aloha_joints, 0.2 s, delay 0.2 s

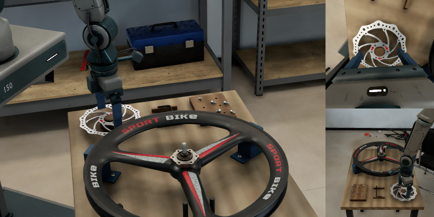R joints 4 36 5 131 -12 14 -41, 433 -1 37, 0 0 -100, 79 -61 0, 104. Torso joints 554. Camera 1099 -1018 745, -39 77 -50, 90 42 -5
[0.070, 0.623, 0.080, 2.278, -0.212, 0.247, -0.711, 0.95, 0.554]

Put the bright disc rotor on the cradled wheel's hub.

[0.061, 0.649, 0.069, 2.276, -0.217, 0.221, -0.705, 0.95, 0.554]
